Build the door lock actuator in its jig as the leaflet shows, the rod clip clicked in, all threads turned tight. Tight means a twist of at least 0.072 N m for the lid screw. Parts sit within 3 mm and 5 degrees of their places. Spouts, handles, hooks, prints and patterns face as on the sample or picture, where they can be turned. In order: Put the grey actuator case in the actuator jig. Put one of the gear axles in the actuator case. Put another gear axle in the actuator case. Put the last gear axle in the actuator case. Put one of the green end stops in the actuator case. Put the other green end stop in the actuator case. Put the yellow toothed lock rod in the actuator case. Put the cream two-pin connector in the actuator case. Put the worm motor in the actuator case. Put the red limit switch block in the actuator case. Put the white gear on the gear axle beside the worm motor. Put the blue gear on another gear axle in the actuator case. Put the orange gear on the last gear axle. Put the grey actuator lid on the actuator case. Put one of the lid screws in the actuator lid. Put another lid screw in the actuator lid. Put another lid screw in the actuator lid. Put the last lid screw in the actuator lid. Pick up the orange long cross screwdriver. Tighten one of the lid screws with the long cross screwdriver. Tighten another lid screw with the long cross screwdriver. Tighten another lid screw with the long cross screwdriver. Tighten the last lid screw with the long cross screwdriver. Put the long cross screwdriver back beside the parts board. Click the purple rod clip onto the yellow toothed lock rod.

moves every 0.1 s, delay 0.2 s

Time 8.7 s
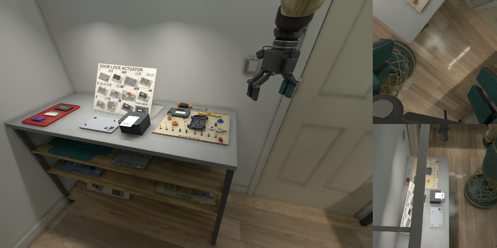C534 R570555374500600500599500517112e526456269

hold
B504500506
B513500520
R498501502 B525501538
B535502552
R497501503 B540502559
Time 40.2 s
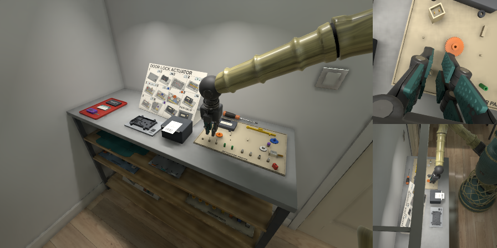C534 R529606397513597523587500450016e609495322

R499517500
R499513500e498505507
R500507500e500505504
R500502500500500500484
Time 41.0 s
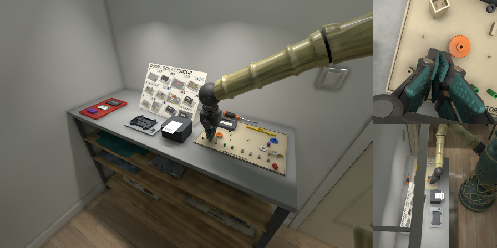C534 R529613397513597522587500450003e608497325

R500496500
R500491500
R500484500
R499477500e504494492
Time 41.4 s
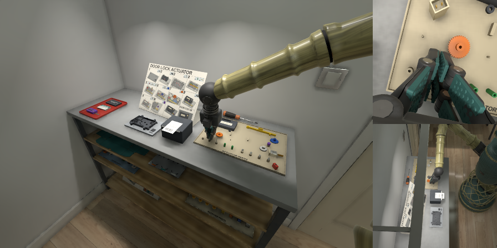C534 R529612397513597522587500450003e608496324

R497465500e504492489
R492455503e500488487
R477456509e484488497
R460465517e466489510
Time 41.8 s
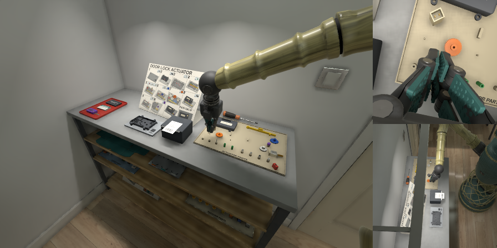C534 R529600397512597523587500450003e610494320

R448482523e453493521
R443494525e447499526
R442500526e446504527
R442501526e447507526
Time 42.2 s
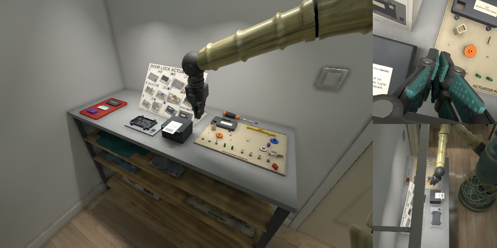C534 R511588405513597522587499450003e598489324

R441501526e447510524
R442501525e447512522
R442501525e446514521
R442501526e446517519
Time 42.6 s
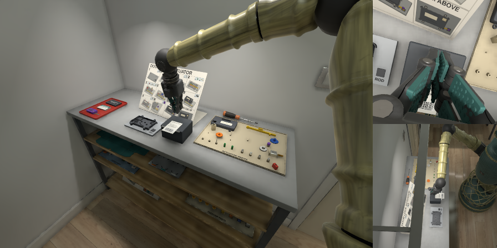C534 R486587416513597522587499450003e574492335

R441501526e445521518
R442503526501500501500e445523516
R446512524e447527515
R453523521e452530514
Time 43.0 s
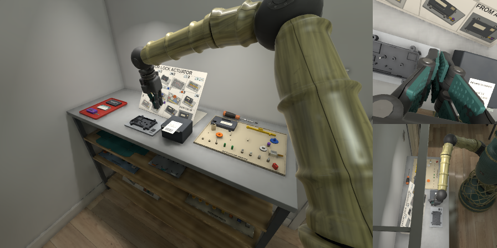C534 R461587427513597521587499450003e550500344

R470535514e469527512
R486540507e484522511
R497534503e495514508
R500523501e499509505
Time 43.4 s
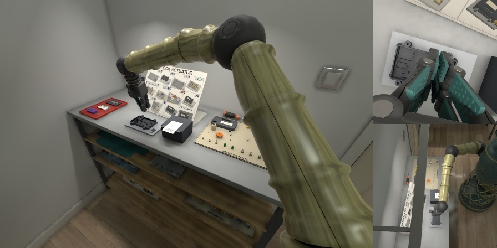C534 R444598434513597522587500450003e530512350

R500512500
R500506499
hold
hold
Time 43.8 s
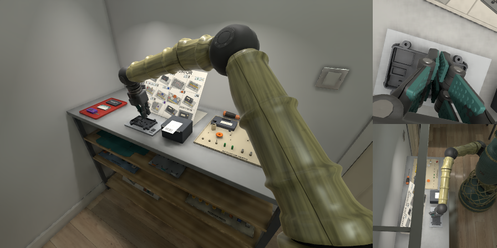C534 R444607435512597522587501450003e529516352

hold
R501502500
R501505500
R500505500
R500504500
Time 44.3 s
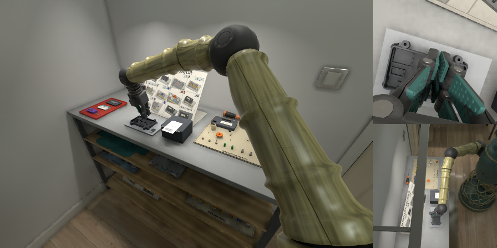C534 R444608435512597522587501450003e529516352

R501502499
R501501499
R500501501
R499501502
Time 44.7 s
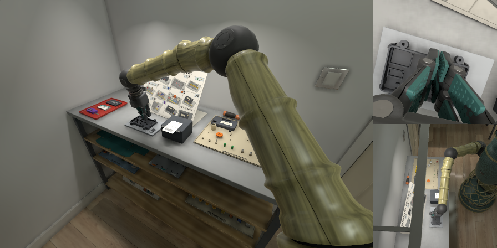C534 R444610435512597522587501450003e529517352

R498501501
R498501499
R499503499
R500504499
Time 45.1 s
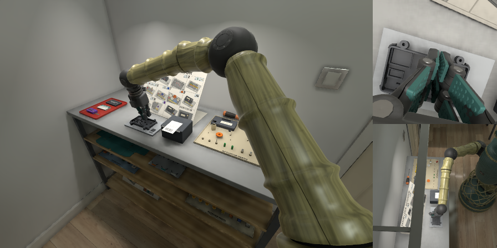C534 R444610435512597522587500450003e528517353

hold
hold
R500505500
R501507500
R500504500
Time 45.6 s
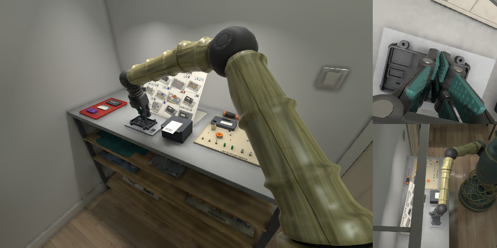C534 R444610435512597522587501450003e528517353

R500501500500500500510
R500501500500500499503
R500500500500500500500
R499494500497500502500
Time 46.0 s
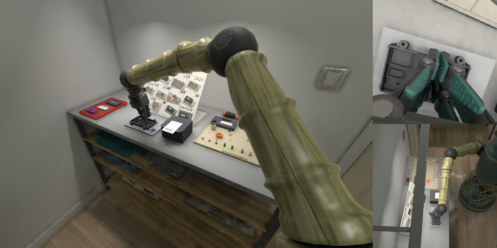C534 R444610435512597522587501450003e528517353

R500489500493500504500
R501489500493500504500e511508507
R501492500494500503492
R500497499
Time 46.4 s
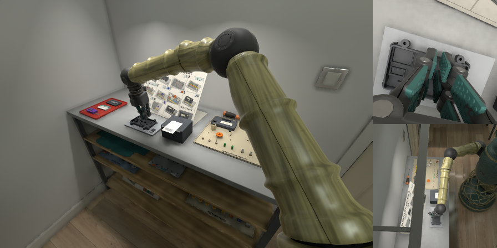C534 R444608435509598517587501450008e530518354

R499503500
R500508500
R500511500501500500500
R501512500
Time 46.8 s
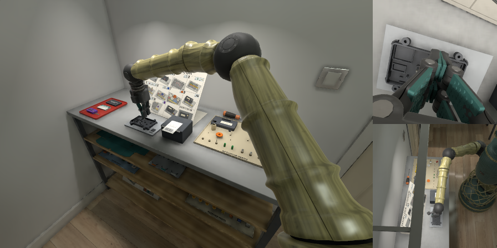C534 R444607435506599512587500450000e532520355

R501516500501500499500
R501515501
hold
R500509501
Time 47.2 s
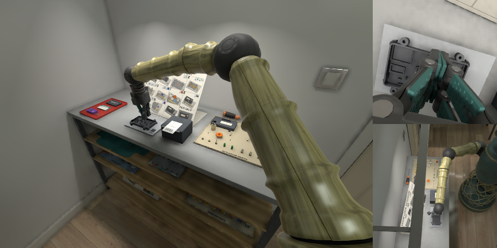C534 R444609435506599513587501450000e532521356

R500504501499500499500
R500503501
hold
hold
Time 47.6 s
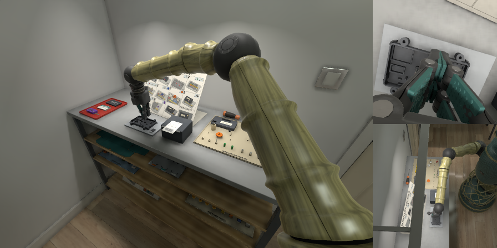C534 R444609435506599513587501450000e532521356

R500499500
R499494500500500500510
R499488500500500500507e503498500
R501481499
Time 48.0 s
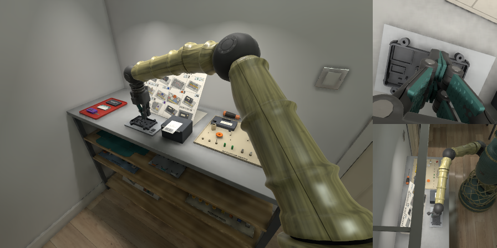C534 R444608435506599512587500450000e531520355

R509470496
R519461491
R536469484501500500500e538471487
R550485477501500499500e552471486
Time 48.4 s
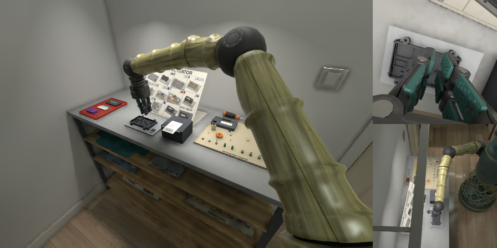C534 R447598434506599512587500450013e534517353

R558496474501500499500e558473484
R559499473501500499503e557475482
R558500472502500498500e554479480
R559501473502500498500e553481478
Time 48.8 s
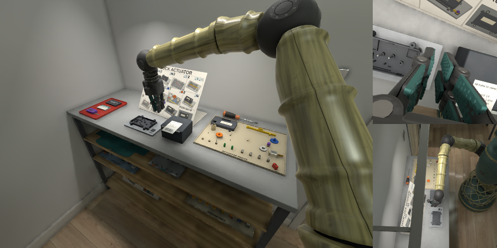C534 R467592424507599515587501450013e553504347

R559501474501500498500e552485477
R558500474501500498500e551487476
R559500473502500498500e551489473
R559500473502500498500e551491471
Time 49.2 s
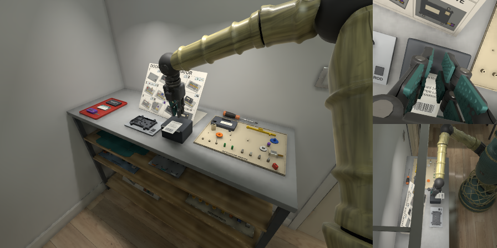C534 R493592413509598518587501450016e577495337

R559500473501501498500e551495471
R558501473501501498500e551499470
R555507475501500498500e548503471
R550515477e543507476
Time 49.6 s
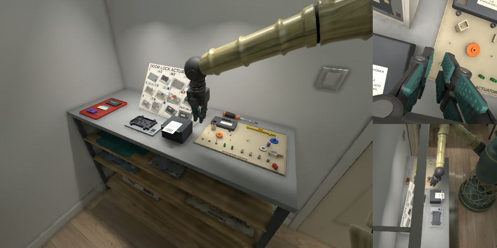C534 R518592401511597522587501450016e600492325

R535525484e527509489
R517532492e510509502
R505527498e500507508
R501517500e498504507
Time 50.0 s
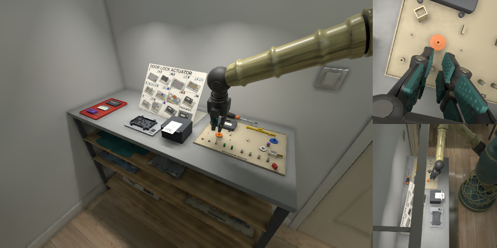C534 R536600393512597523587501450016e617494315

R501507499e498502504
R500502499e499501501
Re499500500
hold
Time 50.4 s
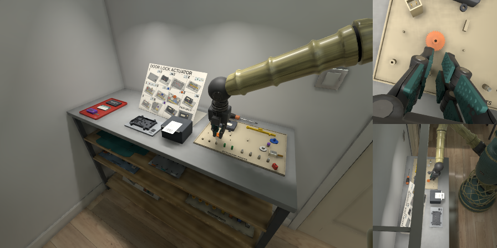C534 R537606392513597522587500450016e618497317

R499501500
R499508500
R500515500
R500516500e498505507
R499513500e498505507
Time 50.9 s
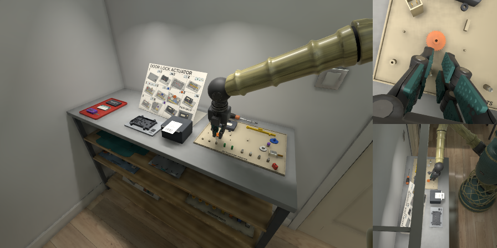C534 R537608392513597522587500450016e617497318

R499507500e499503504
R499502500500500500484e500501501
hold
hold
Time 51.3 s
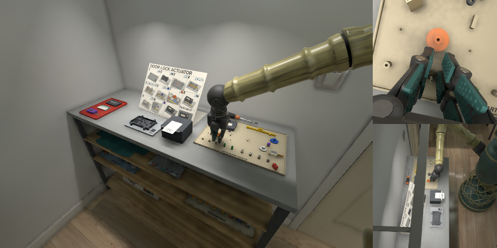C534 R537613392513597522587500450016e616498320

hold
R500499500
R500495500
R500491500
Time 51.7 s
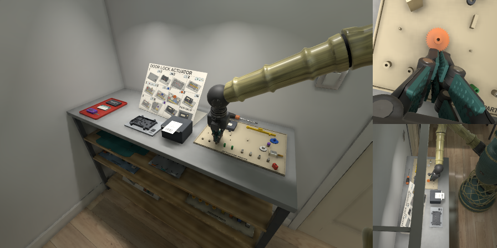C534 R537613392513597522587500450003e616498320

R499484500
R499478500e503494491
R497465500e503492488
R492454503e499488487
